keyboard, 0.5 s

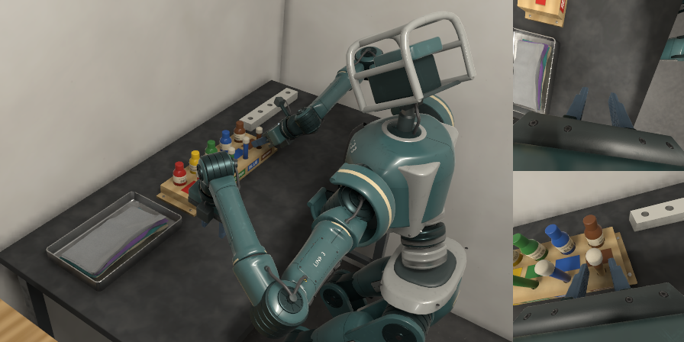R 47 968 1509, -63 64 44, 57 0 82, 36. L -63 860 975, -4 96 26, 82 18 -54, 38. Base. Camera 1031, 2 58 81, 100 -4 0

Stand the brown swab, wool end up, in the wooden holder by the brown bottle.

R> d33 r39 s19 k1 l2 z13
